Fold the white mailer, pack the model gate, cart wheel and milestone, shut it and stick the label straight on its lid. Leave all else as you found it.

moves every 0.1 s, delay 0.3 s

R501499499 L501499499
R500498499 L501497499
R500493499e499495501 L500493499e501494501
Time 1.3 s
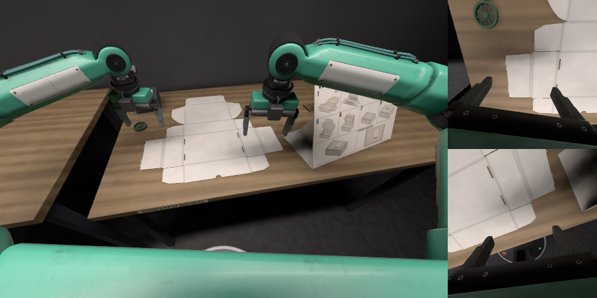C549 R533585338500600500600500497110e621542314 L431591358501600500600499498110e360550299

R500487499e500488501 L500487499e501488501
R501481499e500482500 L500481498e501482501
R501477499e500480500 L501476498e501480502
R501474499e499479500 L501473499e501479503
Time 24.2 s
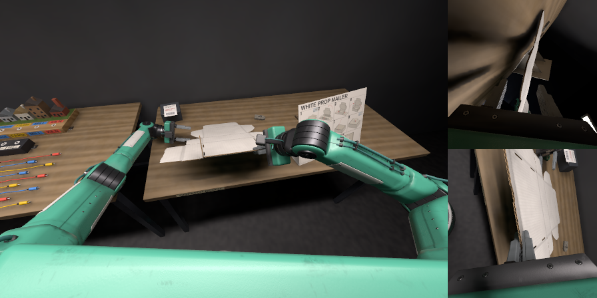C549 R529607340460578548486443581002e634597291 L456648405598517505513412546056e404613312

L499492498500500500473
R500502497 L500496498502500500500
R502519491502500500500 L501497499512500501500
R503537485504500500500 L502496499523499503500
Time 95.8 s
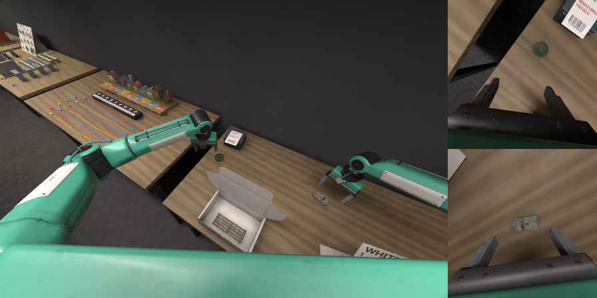C549 R625673331492599493440501580098e658580254 L479651379500598517600501493085e398598319

L522534529498507500500
L521532528498506500500
L513519517499504500500
L504505505
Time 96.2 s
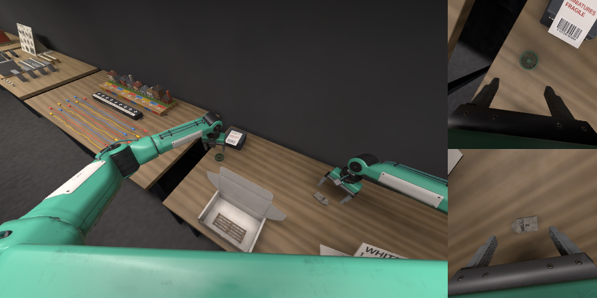C549 R625673331492599494440500580098e658580255 L489666392501599512599501483085e416601324

hold
hold
hold
hold
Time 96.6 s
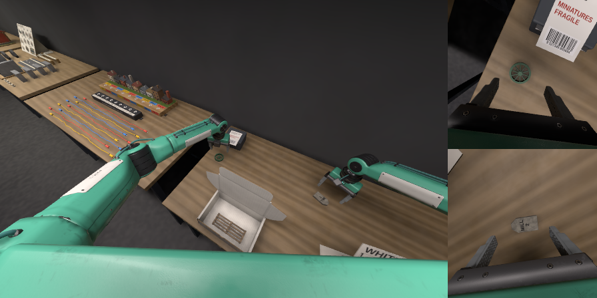C549 R625673331492599493440500580098e657580254 L494673398502599510598500478085e429602325

R500499500 L500499500
R500499500 L499499500
hold
hold
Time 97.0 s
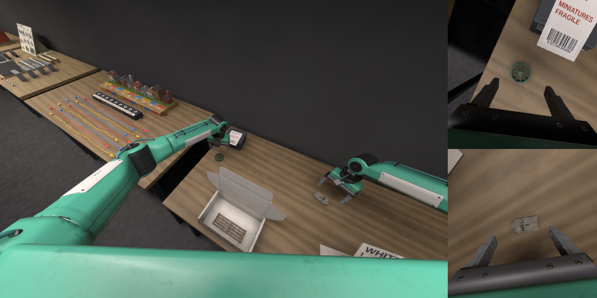C549 R625673331492599494440500580098e658580254 L494673398502599511598500478085e429602325

R500516500 L499517500
R501535501500501500500 L498535501
R500544502 L498544502e524511495
R501541502 L498541502500499500500
R500528500 L498528501
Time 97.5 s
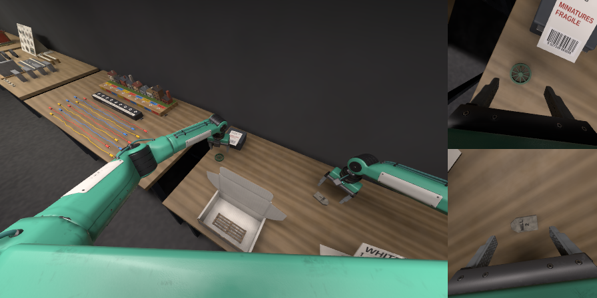C549 R625676331492599494440500580098e657581256 L494676399502599511598500479085e431603325

R499515499 L499515499
R498505498 L499505498
hold
hold
